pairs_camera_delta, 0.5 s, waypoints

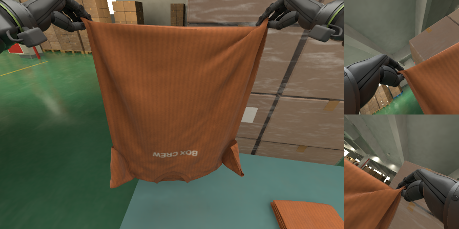R 228 -226 377, -42 1 91, -13 -99 -5, 0, tips 7 44 100, 19 44 105, 2 50 107, -10 40 103, -23 42 92. L -198 -204 346, 35 -1 94, -9 99 5, 0, tips 13 -44 100, 18 -52 106, 2 -44 104, -11 -42 103, -23 -43 92. Base. Head -5 34. Camera 827, 0 -83 -56

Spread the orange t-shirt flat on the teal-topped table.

R: position x=+1 y=+0 z=+1 thumb thumb_x=+10 thumb_y=+24 thumb_z=-16 index index_x=-3 index_y=-18 index_z=-9 middle middle_x=+2 middle_y=-14 middle_z=-8 little little_x=+0 little_y=+0 little_z=+0 | L: position x=+1 y=+0 z=+0 thumb thumb_x=+4 thumb_y=-22 thumb_z=-15 index index_x=-2 index_y=+23 index_z=-10 middle middle_x=+1 middle_y=+8 middle_z=-4 ring ring_x=+0 ring_y=+0 ring_z=+0 little little_x=+0 little_y=+0 little_z=+0 | base forward=-4 left=+1 turn_left=+2.7
